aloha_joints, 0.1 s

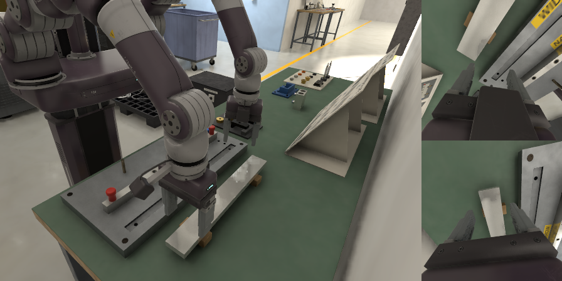R joints 0 60 2 71 0 47 -91, 578 -189 62, 0 0 -100, -100 -2 0, 75. L joints -8 44 15 85 0 37 -55, 507 126 65, -1 0 -100, -89 -45 1, 71. Torso joints 803. Base. Camera 799 -440 453, -48 69 -54, 80 60 5
[-0.141, 0.764, 0.257, 1.489, -0.001, 0.641, -0.960, 0.76, 0.001, 1.042, 0.035, 1.238, 0.001, 0.827, -1.596, 0.79, 0.803, 0.000, 0.000, 0.000]

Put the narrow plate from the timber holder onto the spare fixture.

[-0.148, 0.905, 0.183, 1.293, 0.000, 0.758, -1.267, 0.80, 0.001, 1.041, 0.036, 1.239, 0.002, 0.828, -1.597, 0.79, 0.803, 0.000, 0.000, 0.000]
